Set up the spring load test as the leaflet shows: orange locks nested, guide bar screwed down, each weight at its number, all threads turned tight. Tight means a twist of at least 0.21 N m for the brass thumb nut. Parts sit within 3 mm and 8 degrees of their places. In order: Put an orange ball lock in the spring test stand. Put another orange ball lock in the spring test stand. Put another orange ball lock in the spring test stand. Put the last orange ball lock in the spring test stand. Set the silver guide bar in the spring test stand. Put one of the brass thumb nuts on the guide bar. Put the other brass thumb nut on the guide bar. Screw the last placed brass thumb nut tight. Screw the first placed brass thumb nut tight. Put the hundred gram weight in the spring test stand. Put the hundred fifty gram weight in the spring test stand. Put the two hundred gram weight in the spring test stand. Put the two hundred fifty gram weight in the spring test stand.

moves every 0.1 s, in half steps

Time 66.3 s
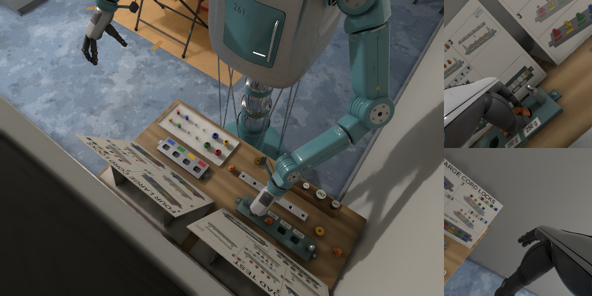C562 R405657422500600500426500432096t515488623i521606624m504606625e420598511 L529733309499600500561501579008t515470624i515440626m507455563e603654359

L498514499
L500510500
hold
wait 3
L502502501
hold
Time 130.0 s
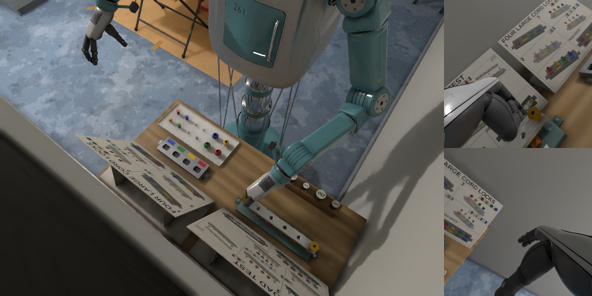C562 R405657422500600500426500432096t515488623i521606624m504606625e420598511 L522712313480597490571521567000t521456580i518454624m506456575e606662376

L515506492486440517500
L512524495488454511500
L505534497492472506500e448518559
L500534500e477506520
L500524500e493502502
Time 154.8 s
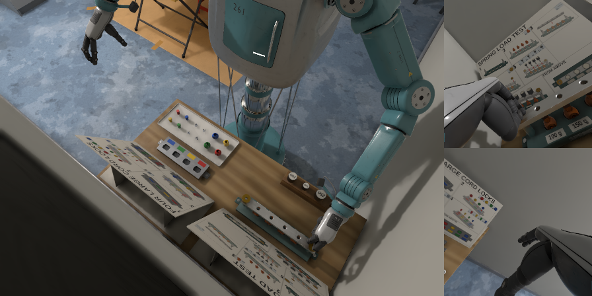C562 R405657422500600500426500432096t515488623i521606624m504606625e420598512 L567720281473593476543534583000t521456580i517454624m506456575e624644363

L492492506500494494500i499500500
L493480504500494494500i499499500
L501476498i500499500
L512480487
L525488474i500498501
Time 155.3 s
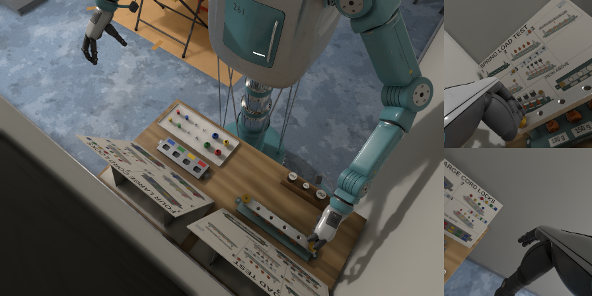C562 R405657422500600500426500432096t515488623i521606624m504606625e420598512 L567716281477594475542532585000t521456580i518454624m506456575e625645365

L535496461i500498501
L538500459
L528498469
L518498482
L509500492
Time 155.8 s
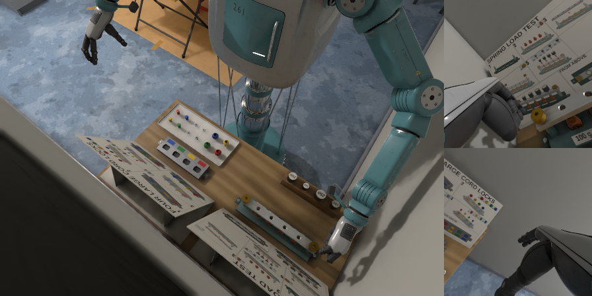C562 R405657422500600500426500432096t515488623i521606624m504606625e420598512 L575715273477594475542533585000t521456580i518452624m506456575e625638357

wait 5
L498500501
hold
hold
hold
Lt500500501i499498501
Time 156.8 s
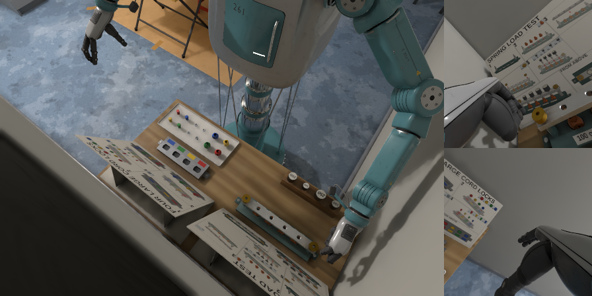C562 R405657422500600500426500432096t515488623i521606624m504606625e420598512 L575715272477594475542533585000t521456580i518452624m506456575e625637356

Lt500500513i499486504m500500508
Lt498514535i501466505m499492528
Lt495541542i504451501m499466545
Lt495553529i505460498m500443540
Lt497539511i505477497m501453523
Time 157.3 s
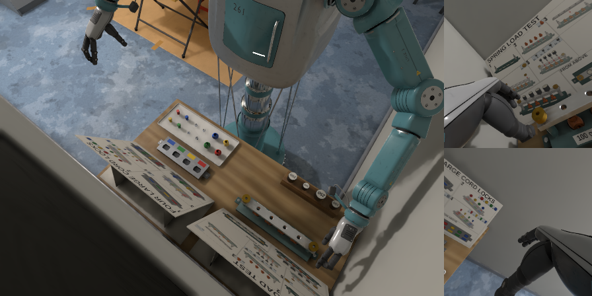C562 R405657422500600500426500432096t515488623i521606624m504606625e420598512 L575715272477594475542533585073t516499626i521406628m505415624e625638356

Lt499521498i504485496m501470504
Lt500509498m501486500
Lm501492499
hold
L496500501501492498500t500489501i500505500m500508499
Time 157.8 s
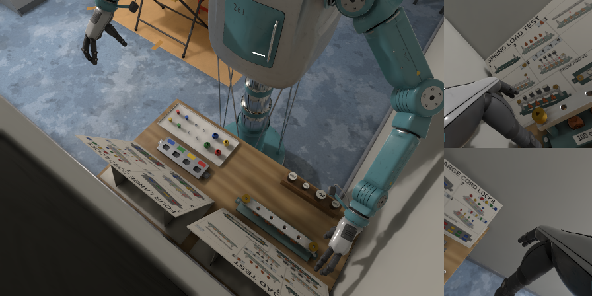C562 R405657422500600500426500432096t515488623i521606624m504606625e420598512 L575715272477594475542533585096t516512623i524396625m507394625e625637356

L493500502503478497500t500483502i500511501m500512500
L492500506507462496500t499485501i500510500m500512500
L494498506511444493500t499488500i500506499m500512500
L494496505513430491500t500489500i500506499m500512500e412590561
L494496505514426494500t500488500i500510500m500512500
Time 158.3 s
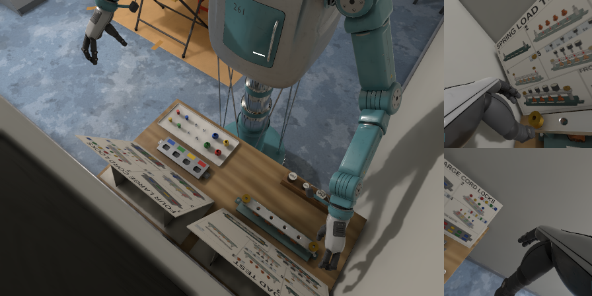C562 R405657422500600500426500432096t515488623i521606624m504606625e420598512 L574715274491597477507524597066t515492625i524409626m506412625e614656370

L491494503514426496500t500489500i500510500m500512500
L490496505516426496500t500497500i500510500m500505500
L488496505515428498500t500498500i500509500m500505500
L486496504516428503500t500498500i500505500m500504500
L489496503515428505500t500499500i500501500m500501500
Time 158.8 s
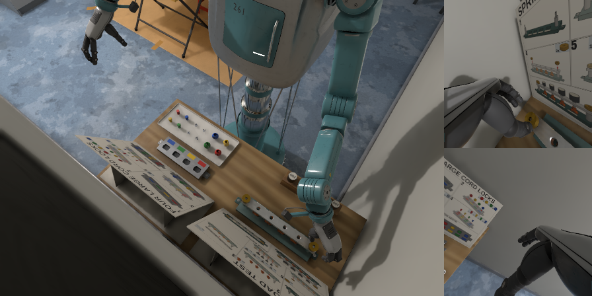C562 R405657422500600500426500432096t515488623i521606624m504606625e420598512 L572714276503600491439508579043t515482625i524424626m506425625e587663369

L489494503513430504500t500494499i500502499m500503499
L491504501511438505500t500499500m500501500
L493520502509452505500t500496499i500504499m500503499
L496530501505470504500t500501500i500500501m500500501
L498530501502486501500
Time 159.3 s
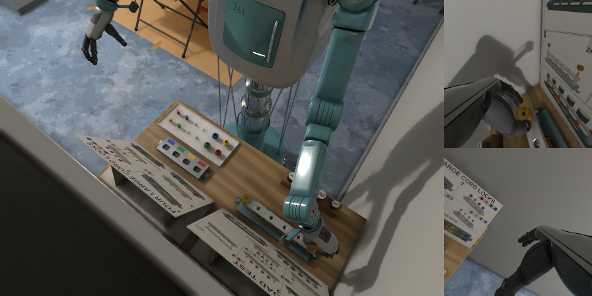C562 R405657422500600500426500432096t515488623i521606624m504606625e420598512 L570718277500600500411500546038t515479624i524426625m506426625e571656358

L498522499i500499500
hold
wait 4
L501500498
hold
hold
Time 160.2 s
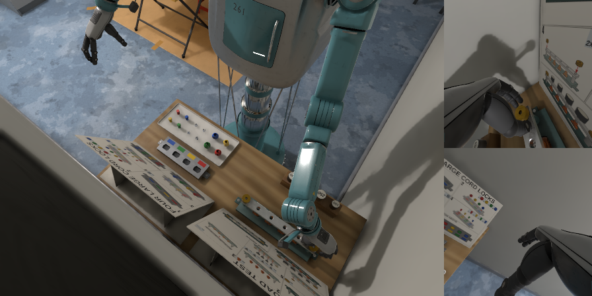C562 R405657422500600500426500432096t515488623i521606624m504606625e420598512 L570720277501600500411500545039t515480624i524426625m507426626e570655356

hold
Lt500495500i500504500m500506499
hold
Li500504500m500505500
Lt500496500i500504500m500504500
Li500504500m500504500
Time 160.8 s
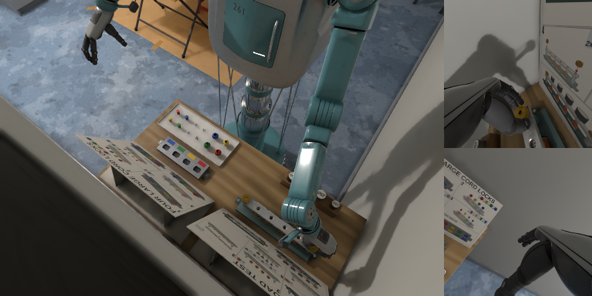C562 R405657422500600500426500432096t515488623i521606624m504606625e420598512 L570720277500600500411500545028t515475624i524431625m506433625e570655356

Lt500501500i500504500m500505500
Li500504500m500505500
Li500504500m500499500
L500500500i500504500
Li500504500
Lt500498500i500499500m500501500
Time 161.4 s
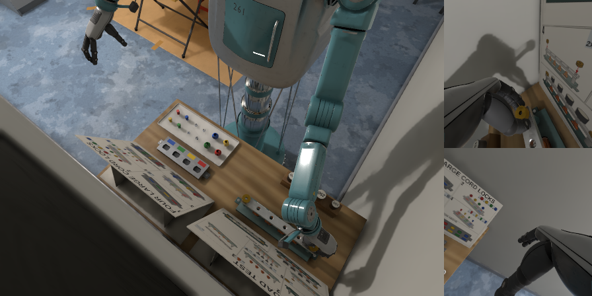C562 R405657422500600500426500432096t515488623i521606624m504606625e420598512 L570720277501600500411500545026t515477624i524437626m507433625e570655356

Lt500493499i500502499m500504499
Lt501491499m500505499
Li499503499
L500500500500524500500t501492498i499504499m500504498
L500500500500568500500t501490498i499505499m500505498e563540547
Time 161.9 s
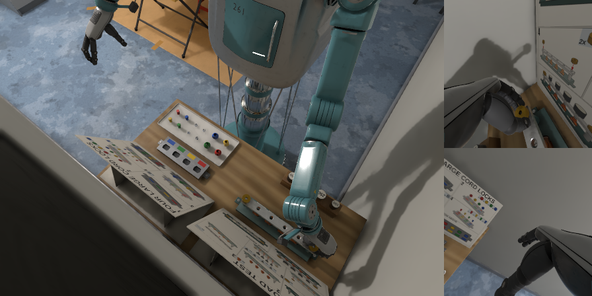C562 R405657422500600500426500432096t515488623i521606624m504606625e420598512 L570720277501600501417500556023t516474624i523437625m507435625e571656358

L500500500499600502500t500490497
L500500500499610502500t498489497i499506498m499505498
L502500501500612500500t496488497i499506498m499506498
L502500501500614500500t495486496i499507498m500507498
L502500501499608502500t493486496
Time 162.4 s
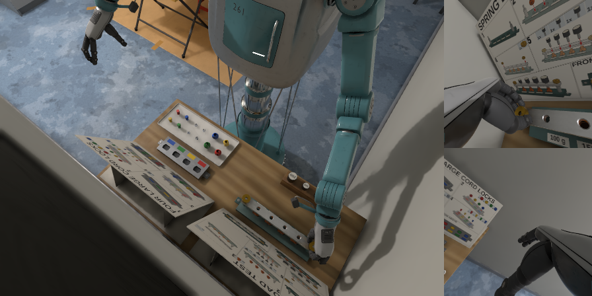C562 R405657422500600500426500432096t515488623i521606624m504606625e420598512 L569720277501600500503500600019t521472624i523439625m506436625e597660367

L504500501501598502500t491487496
L506500502502592501500m500508497
L506500500500586500500
L511500497500582500500t490490497i500502499
L512498493499570502500
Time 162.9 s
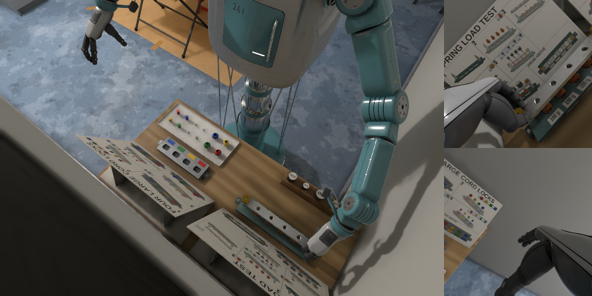C562 R405657422500600500426500432096t515488623i521606624m504606625e420598512 L568721278501600501574499568012t523467623i523443624m506436625e610649356

L514496490499542502500t487493497m500509496
Lt494490497i499504499m500509497
hold
hold
L511498491t494493498
Lt493500500i500497501m499503499
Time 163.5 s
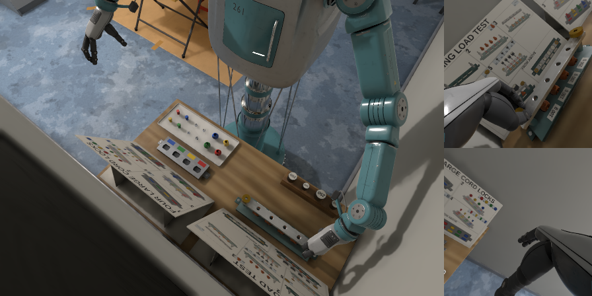C562 R405657422500600500426500432096t515488623i521606624m504606625e420598512 L568721278500600501581500558010t526465622i523443624m507437625e607647353

Lt492510502i501488502m500494500
Lt491516502i501484501m500489500
Lt490517502i501486501m500489500
L504496495t490512500m500493500
Lt496504500m500498500
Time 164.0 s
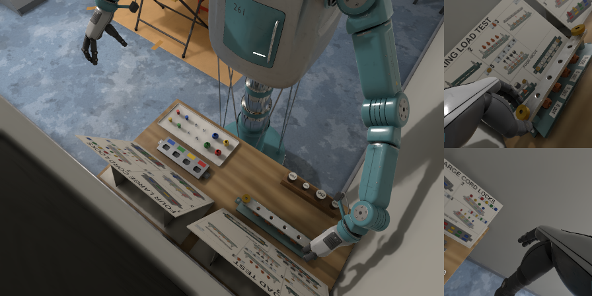C562 R405657422500600500426500432096t515488623i521606624m504606625e420598511 L570720277500600501581499559042t515483624i524426626m506425625e608647353

Lt499499500
hold
hold
L500490500
L498478501e521488500
L493468504500494500500
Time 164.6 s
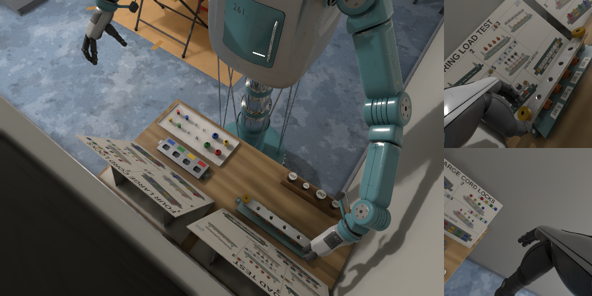C562 R405657422500600500426500432096t515488623i521606624m504606625e420598512 L570718277500600501581499559040t515481624i524426626m507425625e610646353

L486466512500486500500
L467478527500470500500
L448492540500456500500
L434498551500446500500e494542546
L427498555500440500500
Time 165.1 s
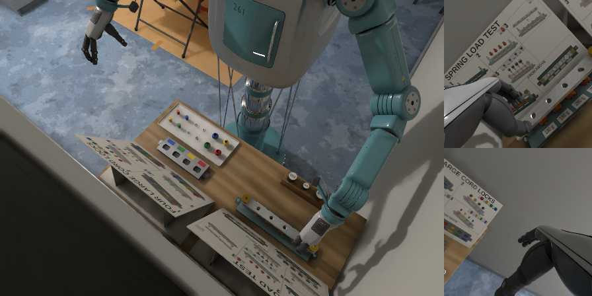C562 R405657422500600500426500432096t515488623i521606624m504606625e420598512 L559713285501600501560499580040t515481624i524426626m507425625e615649360

L424500556500434500500
L422500558500430500500
L421500559498428499500
L419500561498428499500
L418502563501428498500e378532542
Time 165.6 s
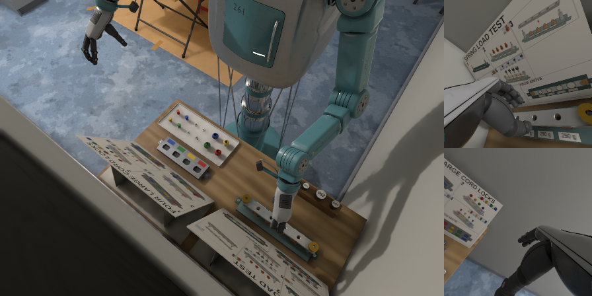C562 R405657422500600500426500432096t515488623i521606624m504606625e420598512 L539713301500600500501500600040t515481624i524426626m507425625e592666376

L416502562502430499500e391512515
L424500556501436498500e408498495
L435502549501444498500e421490486
L453514536501460498500e438488491
L471530520501476498500
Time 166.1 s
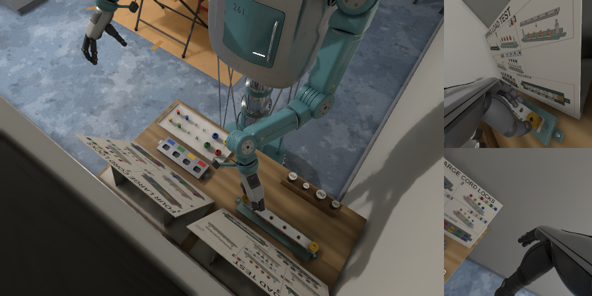C562 R405657422500600500426500432096t515488623i521606624m504606625e420598512 L521714314500600500450500587040t515481624i524426626m507425625e569666377

L486534510500488500500
L494530505
L502518501
L500508500
L500502500
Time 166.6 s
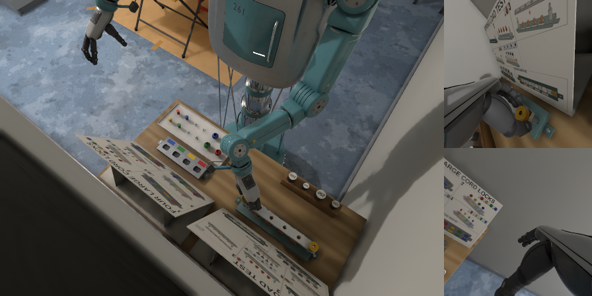C562 R405657422500600500426500432096t515488623i521606624m504606625e420598512 L519720315500600500445500584040t515481624i524426626m507425625e566665378

L500500500
Lt500498500i500502500m500501500
Lt500495500i500506500m500505500
hold
Lt500496500i500506500m500505500
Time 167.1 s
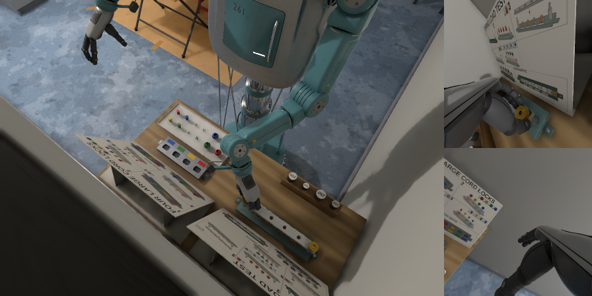C562 R405657422500600500426500432096t515488623i521606624m504606625e420598512 L519720315500600500446500584031t515477624i524431626m507430625e566665378

Lt500496500i500506500m500505500
Lt500501500i500506500m500505500
Li500506500m500505500
Li500506500m500505500
Li500501500m500505500
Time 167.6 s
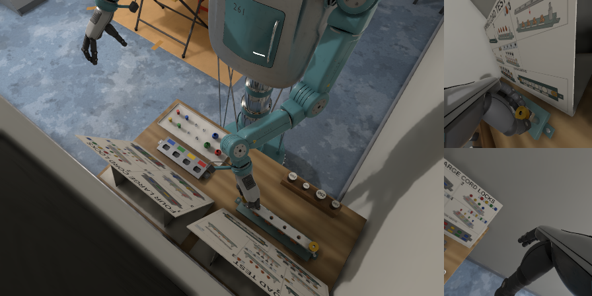C562 R405657422500600500426500432096t515488623i521606624m504606625e420598512 L519720315500600500446500584026t515478624i524438626m507436626e566665378

Lt500495499i499503499m500501499
Lt501489498i499505498m500503498
Lt501484496i498508497m499506497
L499500502500504500500t501488498i499507498m499505498
L500500500500536500500t501488498i499508498m500506498e545504489
L500500500500580500500m500507498
L500500500500604500500t500487497
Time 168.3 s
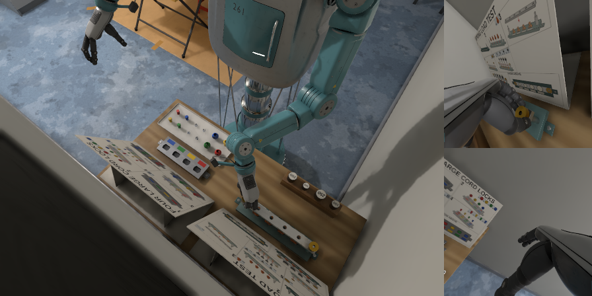C562 R405657422500600500426500432096t515488623i521606624m504606625e420598512 L519720315501600500471500596022t518475624i524439626m506437625e575666376

L498500499502612501500t498484496i498509497m500506497e615484460
L496500501501614502500t495483495
L497500503501612502500
L501500502500610500500t493485495m500507497
L504500499500608500500t492487497m500509497
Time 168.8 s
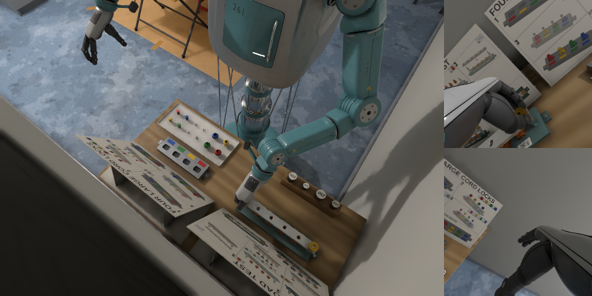C562 R405657422500600500426500432096t515488623i521606624m504606625e420598512 L517721317501600500566499575016t521470623i523442625m506436625e599657362

L508498494502598501500t490489497i499505498m500510496
L512498489502582501500t496489497i499504499m500509497
L510498486500572500500
L509498484499552502500
L507496483499524502500t492492497i500505498m499509497
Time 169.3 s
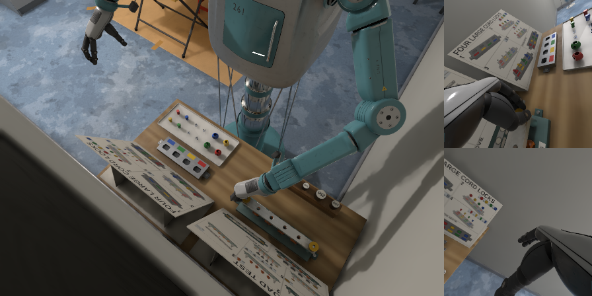C562 R405657422500600500426500432096t515488623i521606624m504606625e420598512 L518721318500600501599499513007t525464622i523446624m506438625e601644347

Lt492491497m499509497
L507496483498500499500
hold
Lt494493498i499504499
L505498485t494496499i499501500m500507498
Lt492505501i501492501m501499499
Lt491515502i500484501m501490500
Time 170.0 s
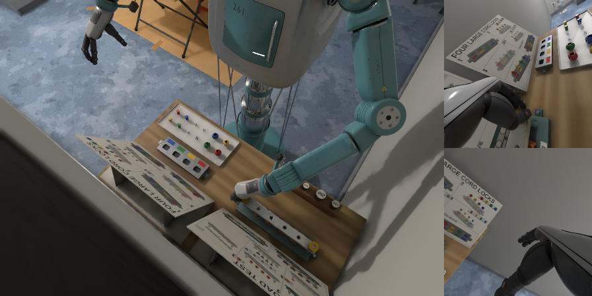C562 R405657422500600500426500432096t515488623i521606624m504606625e420598512 L518721318500600501600500510008t526464622i524445624m506437625e600643346

Lt491517502i501484501m500488500
Lt489517502i500486501m500489501
L499498496t491510500m500495500
Lt496503500m500499500
L500498500t500498500
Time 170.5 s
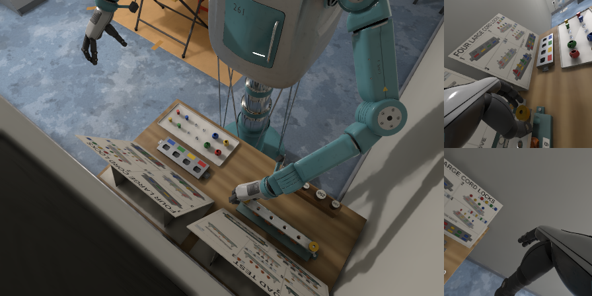C562 R405657422500600500426500432096t515488623i521606624m504606625e420598512 L519720316500600500599500510043t513484624i524426626m506425625e601643346

hold
hold
L500490500i500501500
L500478500t501495499i499503499m500502499
L504464501500496500500t500498500i500502500m500502500e518478489
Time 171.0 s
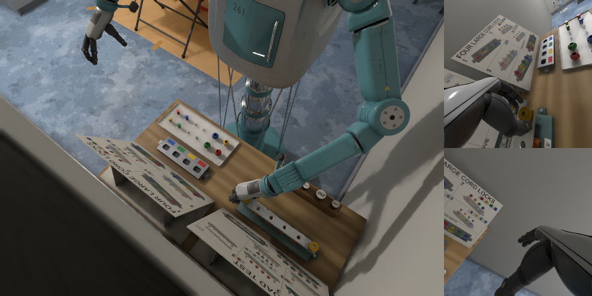C562 R405657422500600500426500432096t515488623i521606624m504606625e420598512 L519717316500600500599500511037t515479624i524427625m506426625e601642346

L514460502500490500500t500494499i499503499m500503499
L533474508500478500500t501489498i499505499m500505499
L554494514501466498500t500501500i500499500m500500501
L576504519500452500500t500505501m500498501
L589508523502440501500
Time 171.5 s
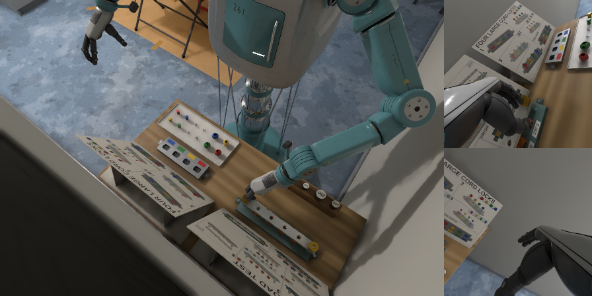C562 R405657422500600500426500432096t515488623i521606624m504606625e420598512 L532713319501600500592499540035t515477624i524428625m506428625e615637349

L597508525502434501500
L599508524500432500500
L602508523498430499500
L600510522498430499500
L596510521500434500500
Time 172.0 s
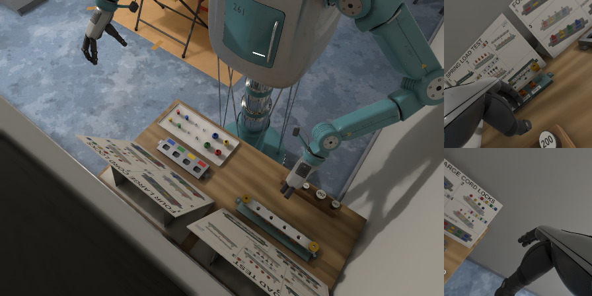C562 R405657422500600500426500432096t515488623i521606624m504606625e420598512 L558715326500600500551500586037t515479624i524427625m506427625e633637366

L590510521501440498500
L572516518501452498500
L550522513501466498500
L527526506499480498500
L510526503
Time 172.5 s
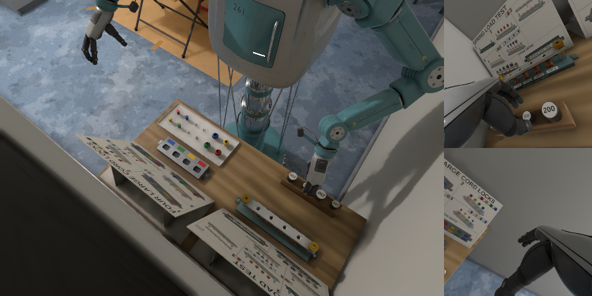C562 R405657422500600500426500432096t515488623i521606624m504606625e420598512 L573720329500600500521500598037t515479624i524427625m506427625e639638378

hold
L500506500
hold
hold
L501510498
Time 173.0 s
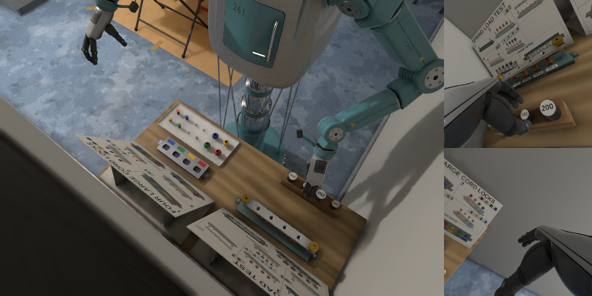C562 R405657422500600500426500432096t515488623i521606624m504606625e420598512 L573721329501600500521500598037t515479624i524427625m506427625e638640379

L501520496501500502500
L501526496
L502524499
L500516500
hold
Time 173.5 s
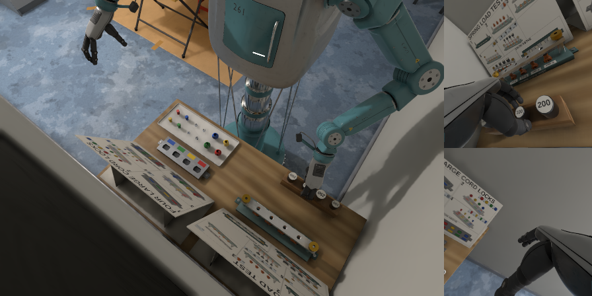C562 R405657422500600500426500432096t515488623i521606624m504606625e420598512 L573727329499600501521500598037t515479624i524427625m506427625e636643380

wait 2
Lt500494500i500504500m500505500
hold
Li500504500m500505500
Lt500495500i500504500m500505500
Li500504500m500505500
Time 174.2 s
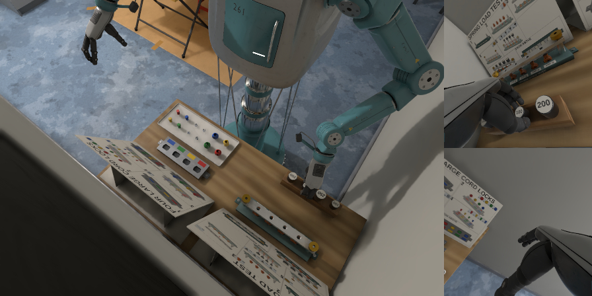C562 R405657422500600500426500432096t515488623i521606624m504606625e420598512 L573727329499600501521500598026t515473625i524432625m506433625e636643381

Lt500501500i500504500m500505500
Li500504500m500505500
Li500504500m500505500
Li500504500m500501500
Li500504500
